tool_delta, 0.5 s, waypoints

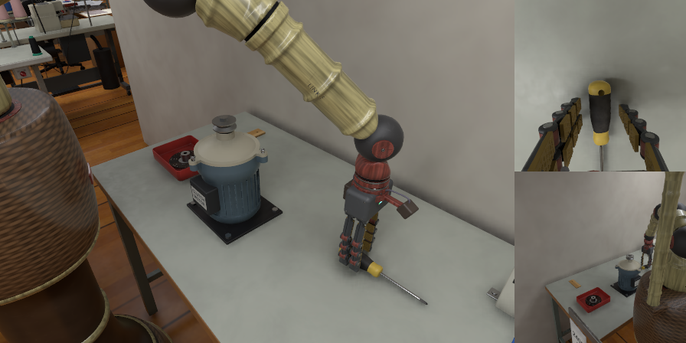R 194 586 556, -1 100 0, 72 1 70, 56. Base. Camera 623, -3 55 83, 100 5 0

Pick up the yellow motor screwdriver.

R500500516500500500500
